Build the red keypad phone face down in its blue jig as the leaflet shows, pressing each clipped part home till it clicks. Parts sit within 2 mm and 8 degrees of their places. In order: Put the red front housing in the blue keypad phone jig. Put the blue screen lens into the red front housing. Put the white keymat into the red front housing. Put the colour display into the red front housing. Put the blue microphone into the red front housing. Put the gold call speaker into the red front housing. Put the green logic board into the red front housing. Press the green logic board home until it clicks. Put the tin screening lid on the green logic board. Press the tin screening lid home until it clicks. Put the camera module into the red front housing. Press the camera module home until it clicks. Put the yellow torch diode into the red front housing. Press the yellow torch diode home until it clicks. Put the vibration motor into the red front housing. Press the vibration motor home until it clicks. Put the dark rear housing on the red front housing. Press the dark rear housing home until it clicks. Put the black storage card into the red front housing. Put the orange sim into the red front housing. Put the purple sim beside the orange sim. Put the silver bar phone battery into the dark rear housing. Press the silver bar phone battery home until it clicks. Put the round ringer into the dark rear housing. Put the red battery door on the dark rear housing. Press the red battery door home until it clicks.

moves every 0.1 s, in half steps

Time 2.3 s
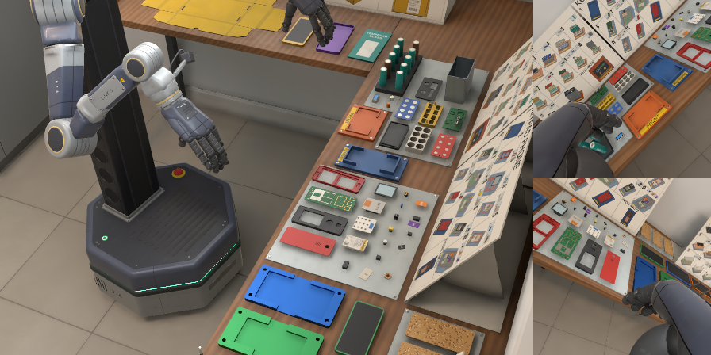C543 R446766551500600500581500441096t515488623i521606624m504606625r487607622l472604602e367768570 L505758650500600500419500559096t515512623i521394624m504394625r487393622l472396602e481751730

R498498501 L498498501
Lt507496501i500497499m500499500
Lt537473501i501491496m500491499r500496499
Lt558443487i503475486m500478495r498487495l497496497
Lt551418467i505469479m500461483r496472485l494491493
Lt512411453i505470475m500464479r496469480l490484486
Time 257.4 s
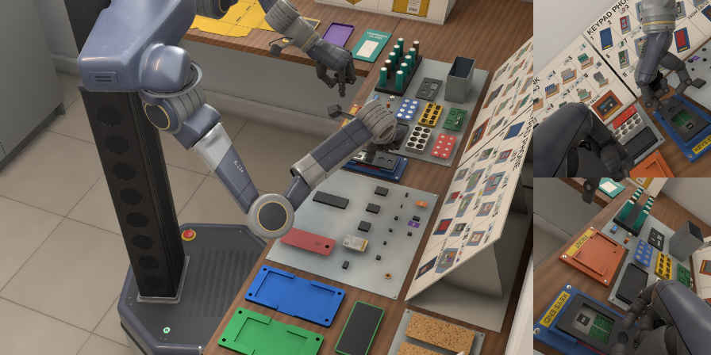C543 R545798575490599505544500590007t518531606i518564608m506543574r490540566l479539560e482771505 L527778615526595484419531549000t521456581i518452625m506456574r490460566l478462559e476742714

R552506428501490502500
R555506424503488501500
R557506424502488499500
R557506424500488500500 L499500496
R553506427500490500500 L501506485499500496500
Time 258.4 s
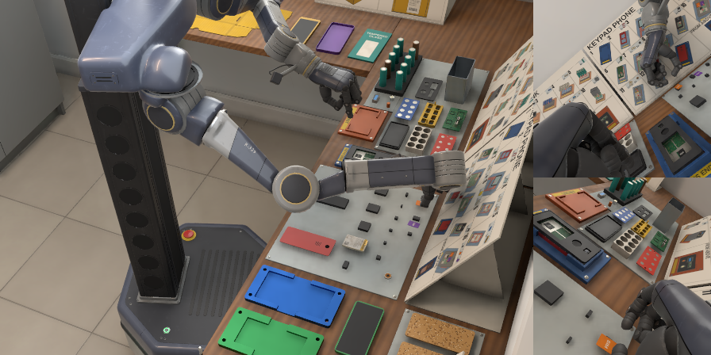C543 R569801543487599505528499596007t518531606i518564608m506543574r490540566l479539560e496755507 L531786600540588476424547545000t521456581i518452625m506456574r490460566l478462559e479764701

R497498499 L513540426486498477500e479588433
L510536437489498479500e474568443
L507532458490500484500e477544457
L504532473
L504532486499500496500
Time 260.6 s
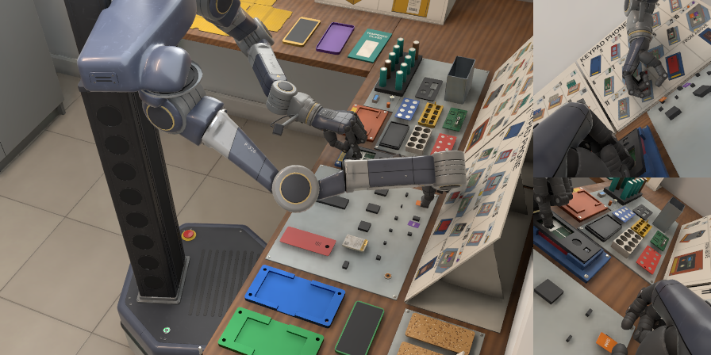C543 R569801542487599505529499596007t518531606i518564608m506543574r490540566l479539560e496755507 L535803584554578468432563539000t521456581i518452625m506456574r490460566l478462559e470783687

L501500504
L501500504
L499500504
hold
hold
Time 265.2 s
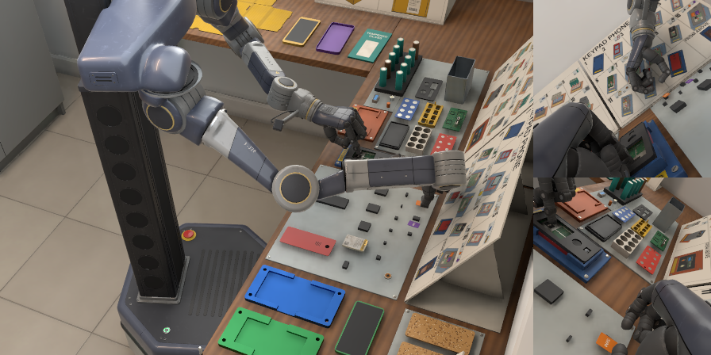C543 R569801542487599505529499596007t518531606i518564608m506543574r490540566l479539560e496755507 L535803588554578468433563539000t521456581i518452625m506456574r490460566l478462559e463784689

L498500494500492500500
L499498496500492500500i499500500
L497500497500492500500
L497500499
hold
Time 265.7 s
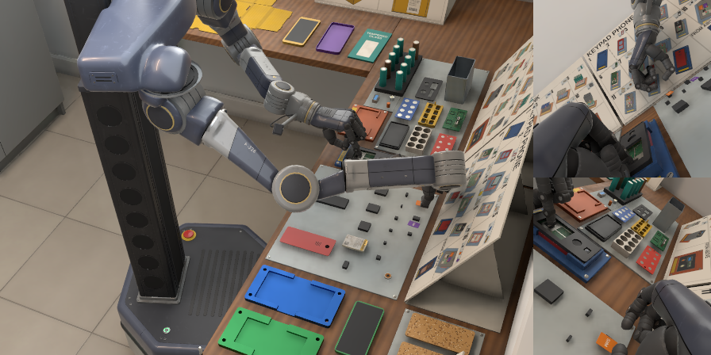C543 R569801542487599505529499596007t518531606i518564608m506543574r490540566l479539560e496755507 L535803587556578471431563535000t521456581i517452625m506456574r490460566l478462559e461787685

hold
hold
L499484498
L500470500
L495458516504502505500
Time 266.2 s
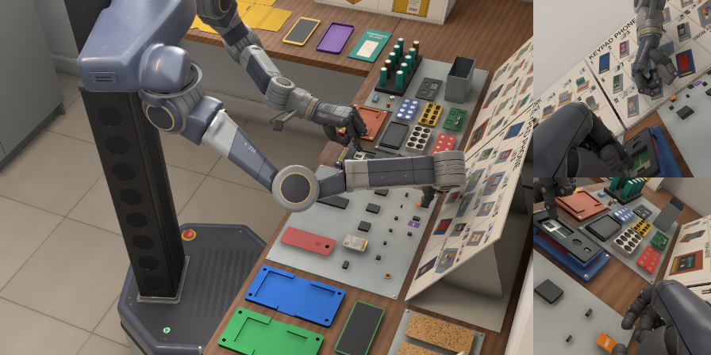C543 R569801542487599505529499596007t518531606i518564608m506543574r490540566l479539560e496755507 L535799587555578472430562536000t521456581i517452625m506456574r490460566l478462559e462786685

L488452540508502512500
L479448564511504520500
L476446580513506525500
L476446584516508528500
L476448580515508526500e528374581
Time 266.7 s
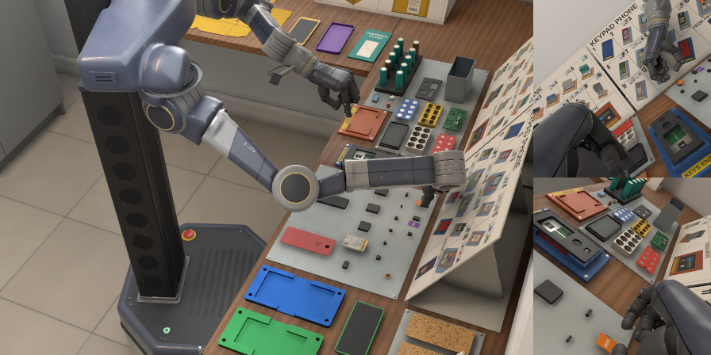C543 R569801542487599505529499596007t518531606i518564608m506543574r490540566l479539560e496755507 L529785606537591479422542546000t521456581i517452625m506456574r490460566l478462559e470768703

L479458564511506521500
L486470545510504516500
L491484524505502509500
L496494508501500504500
hold
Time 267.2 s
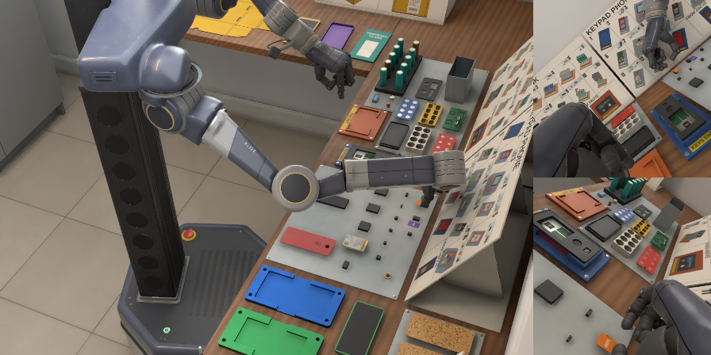C543 R569801542487599505529499596007t518531606i518564608m506543574r490540566l479539560e496755507 L526780615527595483419532550000t521456581i517452625m506456574r490460566l478462559e471749713

hold
R500512500500510500500
R501524497500518500500
R499524498500516500500
R497520499500512500500
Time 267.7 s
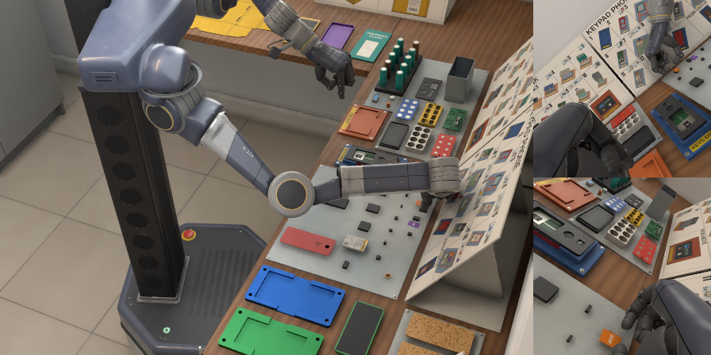C543 R570805542487599506539499592007t518531606i518564608m506543574r490540566l479539560e493758506 L526780615527595483419532550000t521456581i517452625m506456574r490460566l478462559e471749713

R497516499e496504495
R497514499
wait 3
Rt500501500i500499499
Ri500498499m500500498r500500499l500500499
Rr500500498l500500498
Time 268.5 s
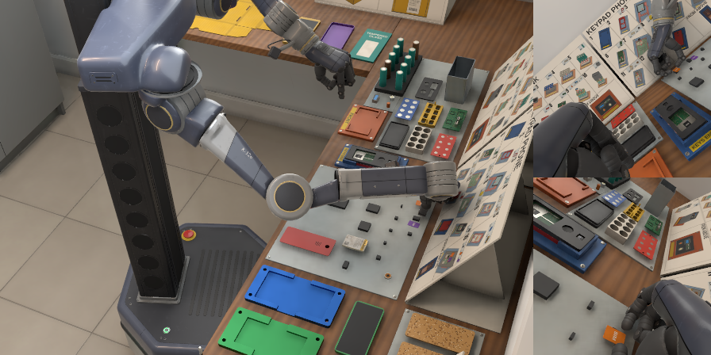C543 R570808542488599506540499592006t518532606i518563607m506543573r490540565l479539559e492759506 L526780615527595483419532550000t521456581i517452625m506456574r490460566l478462559e471749713

Rt500501500m500500497r500500497
Rl500501498
Rm500500498
Rt500501500i500499500
Rr499501499
hold
Rt500501500
Ri500499500
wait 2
Rt500501500
hold
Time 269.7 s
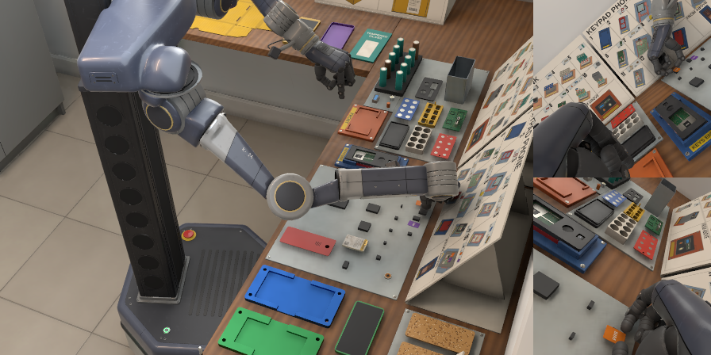C543 R570808542488599506540499592003t518534606i518560607m507543570r490541562l479540557e492759506 L526780615527595483419532550000t521456581i517452625m506456574r490460566l478462559e471749713

hold
Ri500499500
hold
hold
hold
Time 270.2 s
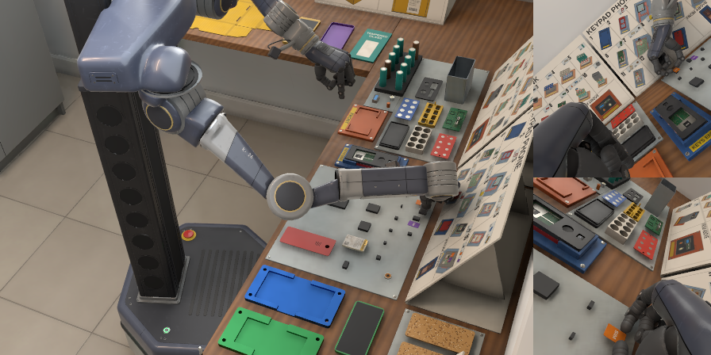C543 R570808542488599506540499592002t518534606i518560607m507543570r490541562l479540557e492759506 L526780615527595483419532550000t521456581i517452625m506456574r490460566l478462559e471749713

hold
hold
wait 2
Rt500498500i500501500m500500502r500500502l500499501
Rt500497500i500503500r500499503l500500502
Rt500496500i500504500m500500502
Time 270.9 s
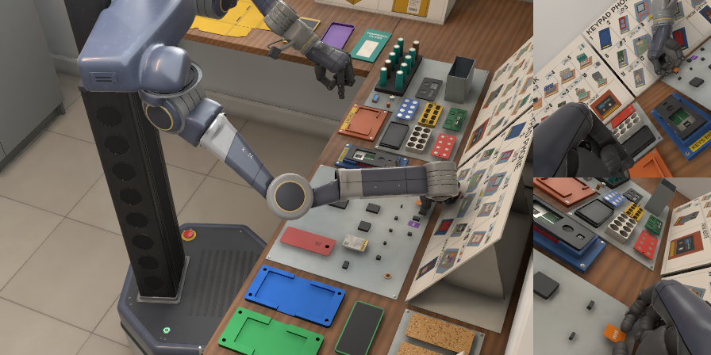C543 R570808542488599506540499592004t518533606i518561607m507543572r490540564l479540558e492759506 L526780615527595483419532550000t521456581i517452625m506456574r490460566l478462559e471749713

Rm500500502r500500502l500500502
R498500501m500500502
Rl500499502
hold
Rl501499501
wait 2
R503484497
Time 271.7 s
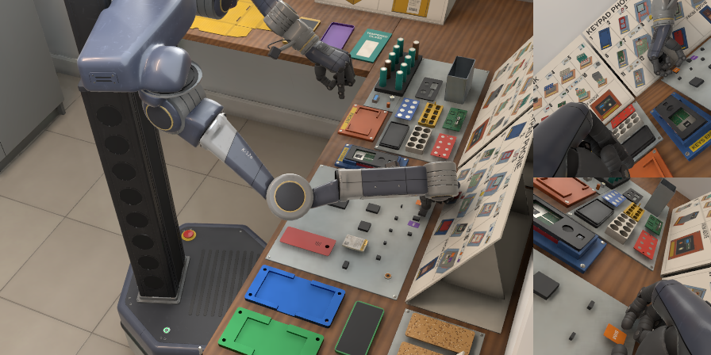C543 R569808542488599506540499592008t518530606i518564607m507543574r490540566l479538560e492759506 L526780615527595483419532550000t521456581i517452625m506456574r490460566l478462559e471749713

R509470495
R511464496l500500499
R509466497
R503478497
hold
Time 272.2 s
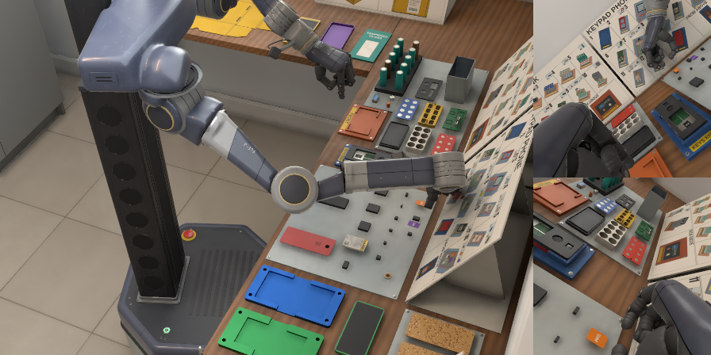C543 R572800541488599506540499592008t518530606i518564607m507543574r490540566l479539560e495755506 L526780615527595483419532550000t521456581i517452625m506456574r490460566l478462559e471749713

hold
hold
R489512504500506500500
R480524509500512500500
R477526508500514500500
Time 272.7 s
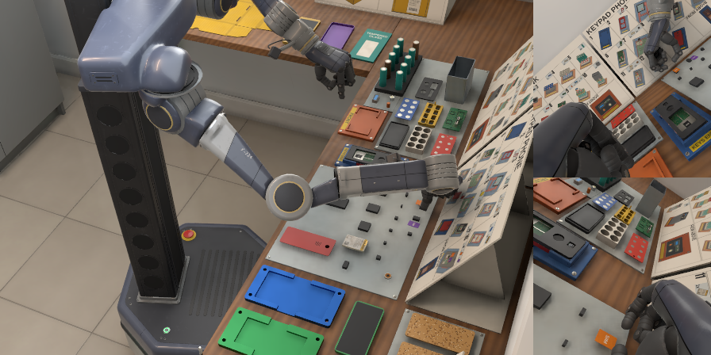C543 R570804542488599507545499589008t518530606i518564607m507543574r490540566l479539560e492758505 L526780615527595483419532550000t521456581i517452625m506456574r490460566l478462559e471749713

R481522506500510500500
R489518504
R494516502500502500500
hold
hold
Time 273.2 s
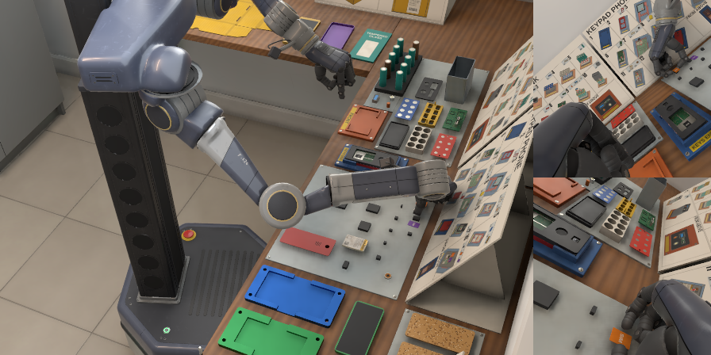C543 R568808543488599507548499587008t518530606i518564607m507543574r490540566l479539560e489763504 L526780615527595483419532550000t521456581i517452625m506456574r490460566l478462559e471749713

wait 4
R498498501
hold
hold
Rt500505500i500496500
hold
Ri500496500
Rt500499500i500499500l500501499
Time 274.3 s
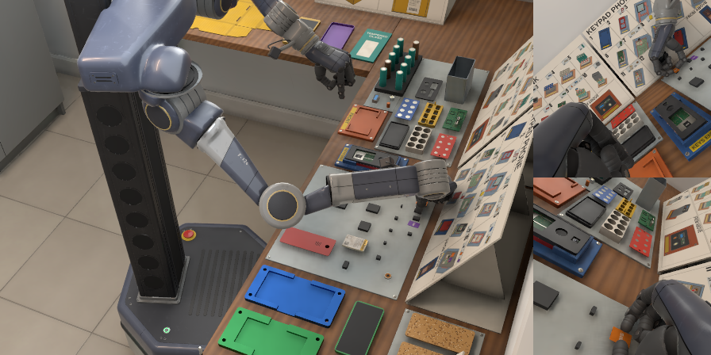C543 R568808543488599507548499588002t518535606i518560608m507543574r490540566l479539560e489763504 L526780615527595483419532550000t521456581i517452625m506456574r490460566l478462559e471749713

Rt500499500m500500498r500500498l500501498
hold
Ri500499500m500500497r500500498l500500498
Rt500502500i500498500m500500502r500500502l500500502
Rt500501500i500499500m500500501r500500501l500500501
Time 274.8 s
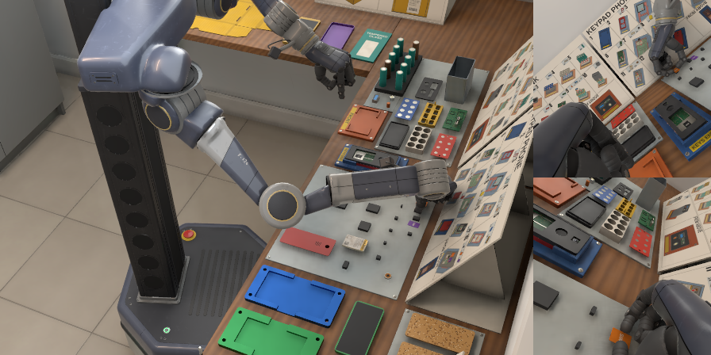C543 R568808543488599507548499588002t518535606i518560608m507543573r490540565l478539558e489763504 L526780615527595483419532550000t521456581i517452625m506456574r490460566l478462559e471749713

Rm500501500r500501500l501500500
Ri500499499r500500498
Rm500500498r500500498l500500498
hold
Rr500500499
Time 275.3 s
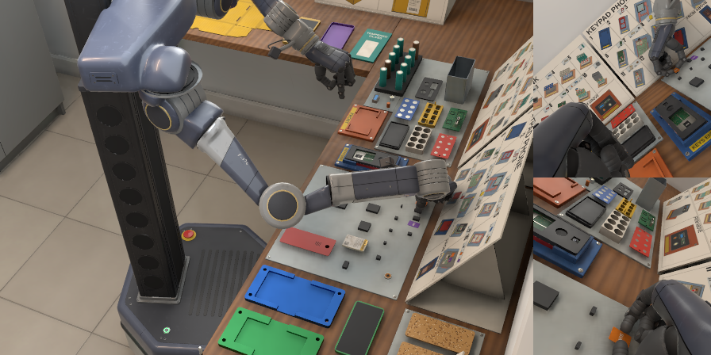C543 R568808543488599507548499588002t518535606i518559607m507543571r490540563l478539557e489763504 L526780615527595483419532550000t521456581i517452625m506456574r490460566l478462559e471749713

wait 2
Ri500499500l501500500
Rt500499500i500501500m500500501r500500501l501500501
Rt500497500i500503500m500500502r500500502l500500502
Rt500496500i500504500l500500502
Rm499500502r500500502l500500502
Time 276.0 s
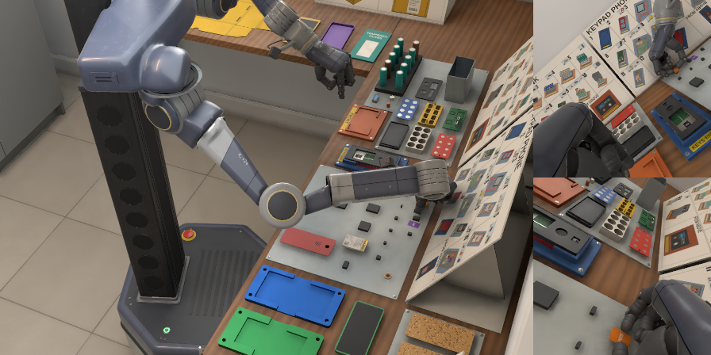C543 R568808543488599507548499588005t518532606i518562607m507543572r490540565l478539558e489763504 L526780615527595483419532550000t521456581i517452625m506456574r490460566l478462559e471749713

Rm499500502
Rr500500501
hold
hold
R505484496
R511472494
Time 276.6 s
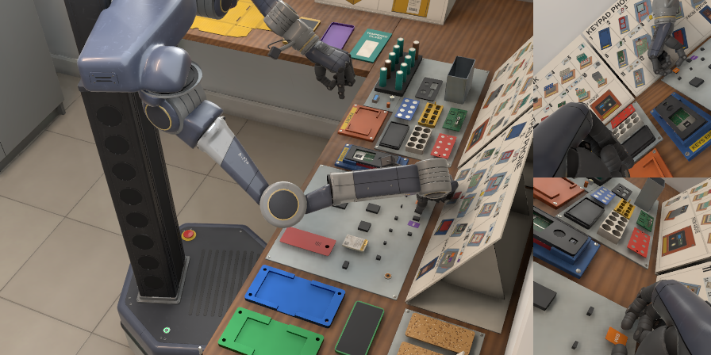C543 R569806543488599507548499587007t518531606i518563608m506543574r490540566l478539560e489762504 L526780615527595483419532550000t521456581i517452625m506456574r490460566l478462559e471749713

R514466491
R512468492
R507480496
hold
hold
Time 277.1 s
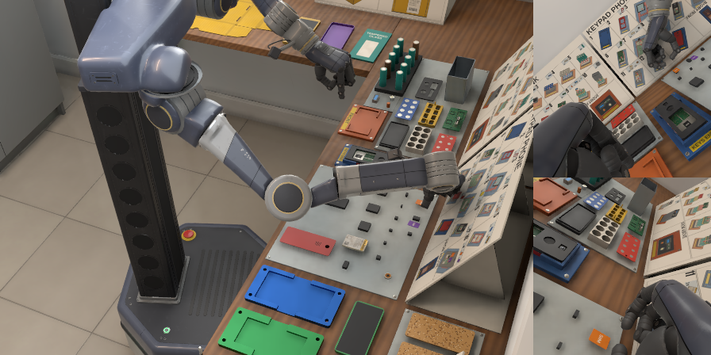C543 R571801541488599507548499588007t518531606i518563608m506543574r490540566l478539560e492758504 L526780615527595483419532550000t521456581i517452625m506456574r490460566l478462559e471749713

R489510504500504500500
R482520508500508500500
R482524508500510500500
R487520506499508498500
R493518504
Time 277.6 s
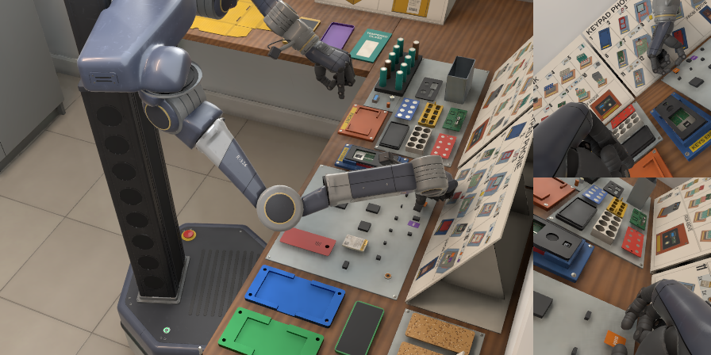C543 R568806543489599508554499584007t518531606i518563608m506543574r490540566l478539560e487764503 L526780615527595483419532550000t521456581i517452625m506456574r490460566l478462559e471749713

R496516501
hold
hold
hold
Rt500505500i500495500
hold
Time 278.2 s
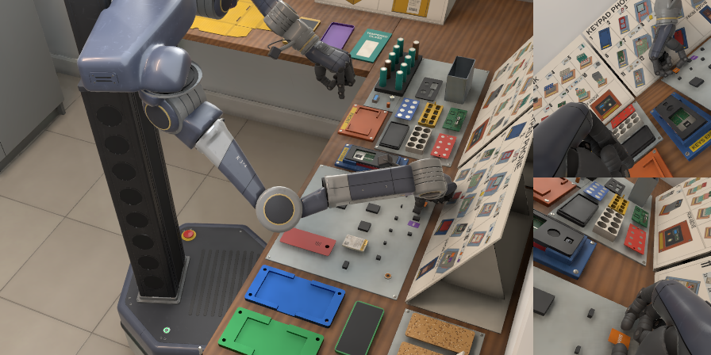C543 R568808543489599508554499584004t518533606i518561608m506543574r490540566l478539560e487765503 L526780615527595483419532550000t521456581i517452625m506456574r490460566l478462559e471749713

Rt500501500i499500500
Rt500500499i500500499m500500498r500500499l500500499
Rr500500498l500500498
Rm500500497r500500497
Rt500501501i500498501m500500501r500500501l501500501
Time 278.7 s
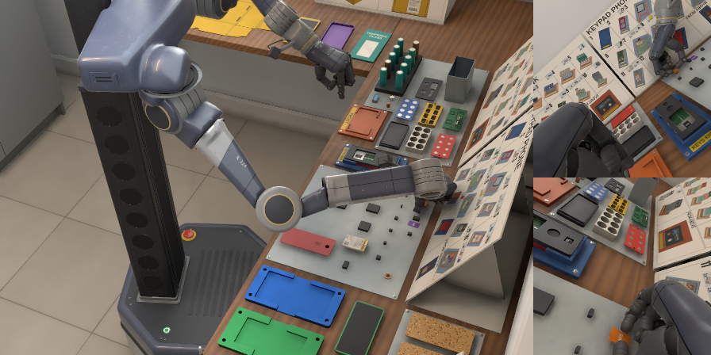C543 R568808543489599508554499584003t517534605i518561607m506543572r490540564l478539558e487765503 L526780615527595483419532550000t521456581i517452625m506456574r490460566l478462559e471749713

Ri500499500r500500501l501500501
Rt500501500m500501500r500501500l501500500
Ri500499499m500501498r500500498l500500498
Rr500500498
hold
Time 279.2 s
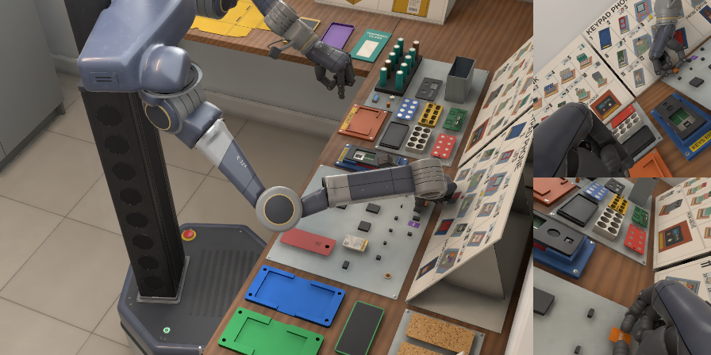C543 R568808543489599508554499584002t517535606i518560607m506544571r490540563l479539557e487765503 L526780615527595483419532550000t521456581i517452625m506456574r490460566l478462559e471749713

Rm500500499
Rt500501500
hold
hold
hold
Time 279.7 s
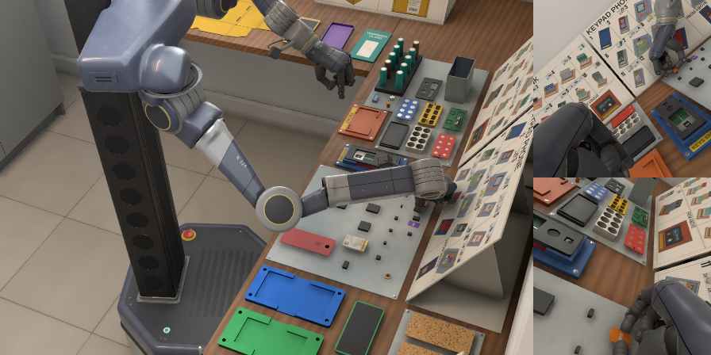C543 R568808543489599508554499584002t517535606i518560607m506544570r490540563l479539557e487765503 L526780615527595483419532550000t521456581i517452625m506456574r490460566l478462559e471749713

R493494504
R485490511500498500500
R474492522500494500500
R463498534500492500500
R457500540501492502500e484514495
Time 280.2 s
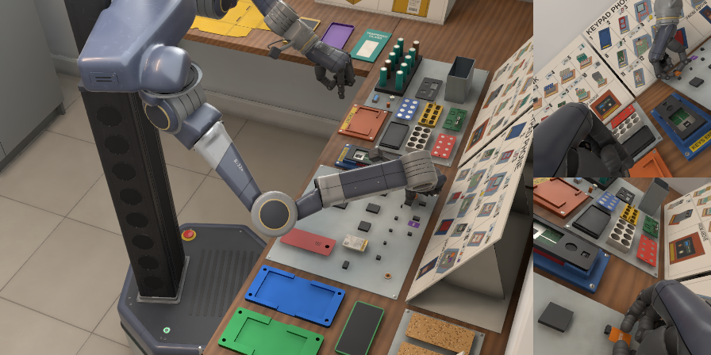C543 R562807549489599507550499586002t517535606i518560607m506544570r490540563l479539557e484767503 L526780615527595483419532550000t521456581i517452625m506456574r490460566l478462559e471749713

R458500539501490502500
R468504530
R479508518500496500500
R490506508r500500499
hold
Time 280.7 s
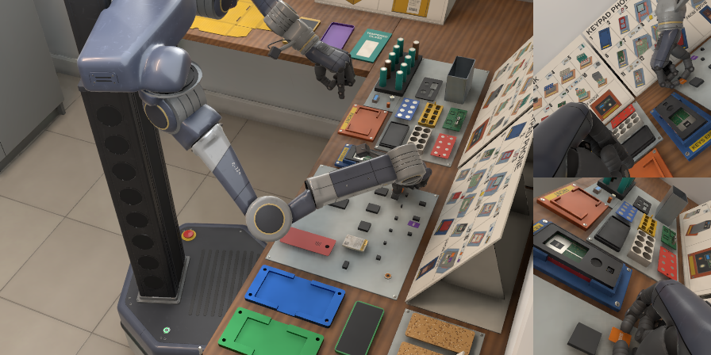C543 R556808555488599507546499589002t517535606i518560607m506544570r490540563l479539557e481770502 L526780615527595483419532550000t521456581i517452625m506456574r490460566l478462559e471749713

hold
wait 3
Rt500499500i500501500
Rt500497500i500502500
Rt500496500i500504500
Rt500494501i499505500m500500501r500500501l500500501
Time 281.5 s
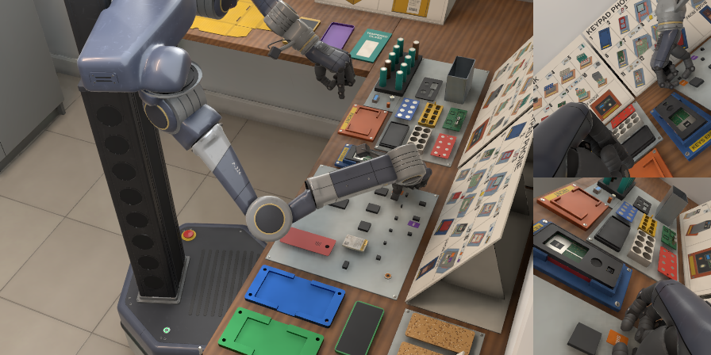C543 R556808555488599507546499589006t517532606i518562607m506544570r490540562l479539557e481770502 L526780615527595483419532550000t521456581i517452625m506456574r490460566l478462559e471749713

Rt500496500m500500502r500500502l500500502
Rt500497500
Rm500500502r500500502
Rm500500502r500500502
hold
Rl500500501
Rm500500501
hold
R498504501
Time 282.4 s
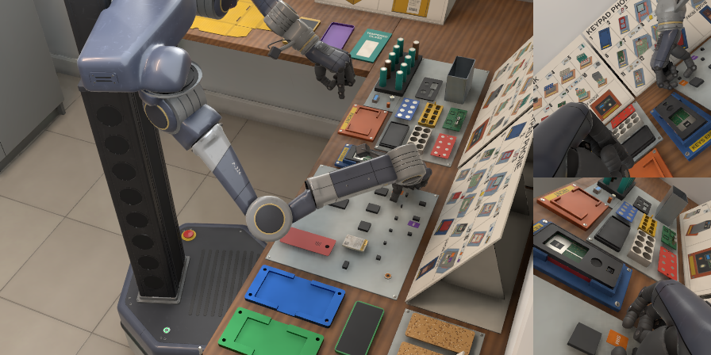C543 R556808555488599507546499589011t517528606i517566607m506543574r490540566l478539560e481770502 L526780615527595483419532550000t521456581i517452625m506456574r490460566l478462559e471749713

R498508501
R498506501
hold
hold
Rt500504500i500496500
Rt500505500
